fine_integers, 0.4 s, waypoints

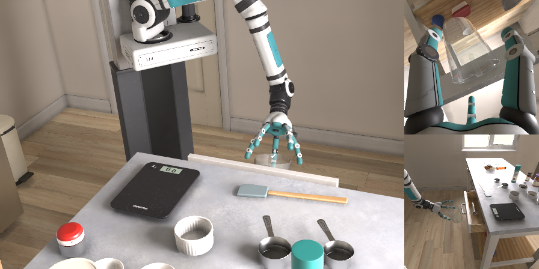R 611 212 40, 69 -49 -53, 48 -23 85, 158, tips 0 -90 147, 86 -28 147, 53 73 147, -53 73 147, -86 -28 147. Camera 1966 -475 1004, -82 27 -50, 36 93 -8
61080,21236,3988,18838,10750,5046,15810,0,-8991,14664,8553,-2785,14665,5283,7278,14665,-5284,7279,14665,-8551,-2784,14666

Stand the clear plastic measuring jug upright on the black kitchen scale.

64627,18679,1165,18874,10662,4971,15810,0,-8980,14669,8545,-2789,14668,5280,7275,14668,-5281,7275,14668,-8546,-2789,14668
